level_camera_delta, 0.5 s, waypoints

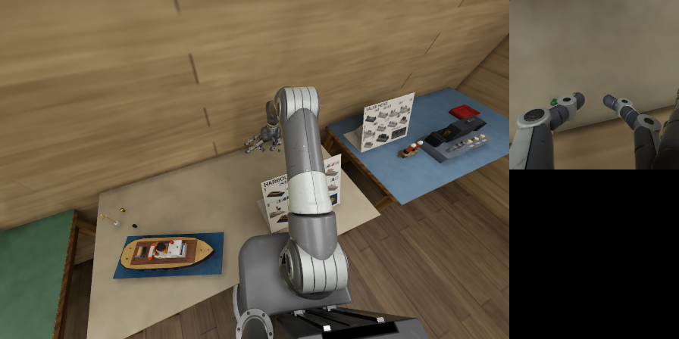R 78 817 726, -8 100 -1, -99 -8 -12, 29, tips 0 -27 176, 30 125 157, 0 25 178, -30 125 157. Base. Camera 926, 0 82 57, 100 0 0

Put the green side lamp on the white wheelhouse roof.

R589553572501520499500t500500500i500501499m500500500r500500500 B500500500
